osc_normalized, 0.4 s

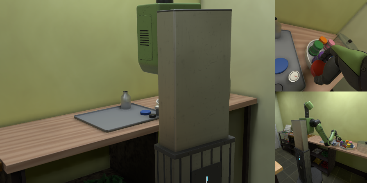R 486 -340 116, -1 0 -100, 72 -70 -1, 53, tips 15 13 124, 24 81 125, 6 81 125, -10 42 56. Base. Camera -904 696 496, 84 -50 -21, -52 -85 -3

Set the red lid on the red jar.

[0.004, -0.364, 0.071, 0.008, -0.015, -0.449, 0.21, 0.000, 0.000, 0.000, 0.000, 0.000, 0.000, 0.000, 0.000, 0.000, 0.000, 0.000, 0.000, 0.000, 0.000, 0.000]
